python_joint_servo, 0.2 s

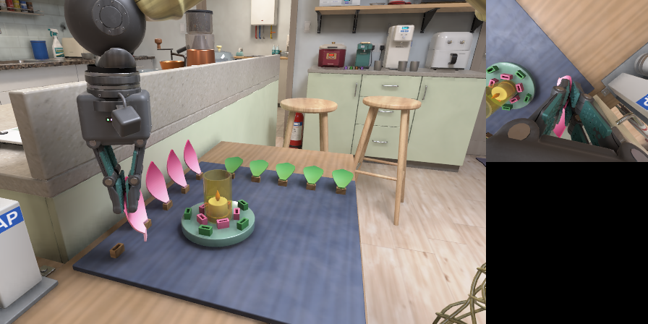R joints 125 -12 28 67 -19 -58 106, 868 147 127, 3 1 -100, 94 34 3, 5. Torso joints 473. Base. Camera 652 509 331, 12 -92 -37, -99 -13 1
arm.servo_j([2.189, -0.209, 0.487, 1.176, -0.337, -1.016, 1.847])
arm.gripper.move(0.005)
torso.move(0.473)
base.move(0.000, 0.000, 0.000)

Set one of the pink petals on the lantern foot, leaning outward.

arm.servo_j([2.213, -0.151, 0.579, 1.276, -0.436, -1.008, 1.516])
